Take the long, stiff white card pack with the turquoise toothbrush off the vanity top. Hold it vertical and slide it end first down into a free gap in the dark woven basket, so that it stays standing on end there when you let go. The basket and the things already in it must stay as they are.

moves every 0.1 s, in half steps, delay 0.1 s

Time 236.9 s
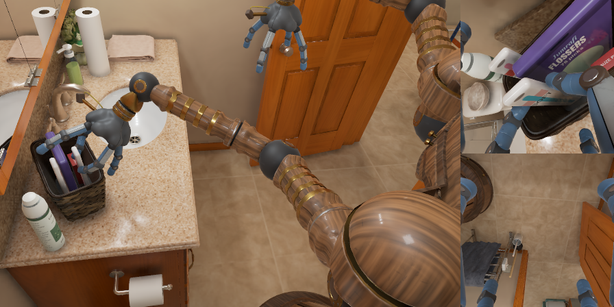C546 R550653522500600500551500586195t500390679i609500679m500609679r391500679e653597510 L410689416438565457443500582039t500530679i616500677m501472679r384500677e548662404

Lt500501500m499498500
Lt500502500m499497500
Lt500507500i512500493m499492500r487500494
Li519500489r480500489
Lt500504500i520500488r481500488
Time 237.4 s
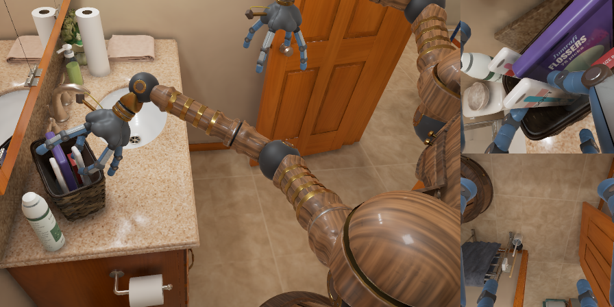C546 R550653522500600500550500586195t500390679i609500679m500609679r391500679e653597510 L410689416438565457443500582050t500535679i622500674m500466679r377500674e548662404

Li518500488r486500490
L507492500t500502500i512500491m500497500r488500491
L517482508i507500494e509486506
L528470516t500505500m500495500r495500496
L536464520t500510500i504500496m500491500
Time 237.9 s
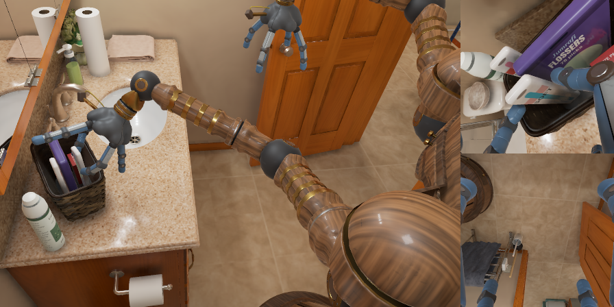C546 R550653522500600500550500586195t500390679i609500679m500609679r391500679e653597510 L413687417438565457443500582059t500539679i642500661m500461679r355500659e551660405

L541458524502500499500t500514500m500486500
L544450527t500516500i505500496m500483500
L550446528502500496500t500517500i505500496m500482500e521464515
L550448528t500516500i503500497m500483500e522458517
L543454525501498497500e514466512
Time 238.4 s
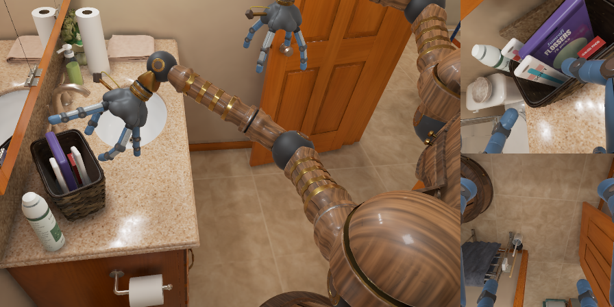C546 R550653522500600500550500586195t500390679i609500679m500609679r391500679e653597510 L425674426439567458443499582103t500562679i646500658m500439679r354500658e559653409

L530466519501498497500
L518480510i503500497
hold
hold
L500498496
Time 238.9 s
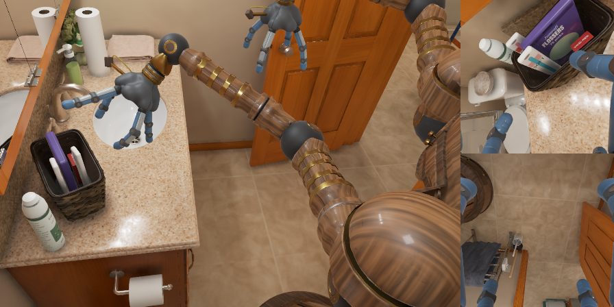C546 R550653522500600500551500586195t500390679i609500679m500609679r391500679e653597510 L431668430440568458443500582119t500570679i643500660m500431679r354500658e560650410

hold
hold
hold
hold
hold
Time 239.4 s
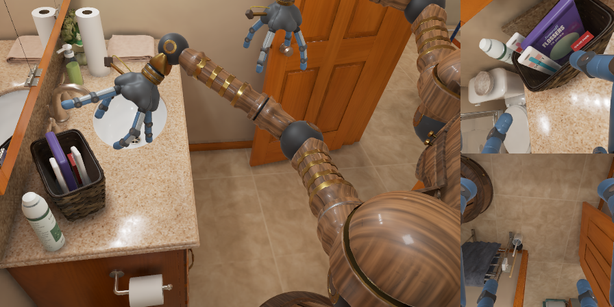C546 R550653522500600500551500586195t500390679i609500679m500609679r391500679e653597510 L431668430440568458442500582119t500570679i643500660m500431679r354500658e560650410

hold
hold
hold
hold
hold
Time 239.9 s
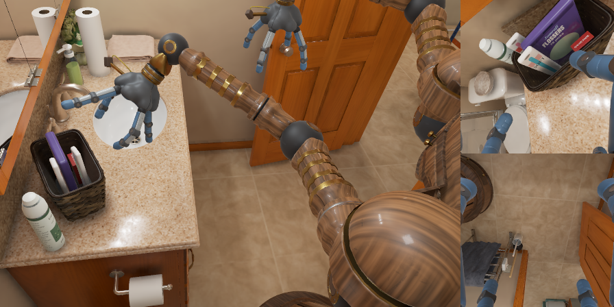C546 R550653522500600500551500586195t500390679i609500679m500609679r391500679e653597510 L431668430440568458442500582119t500570679i643500660m500431679r354500658e560650410

done
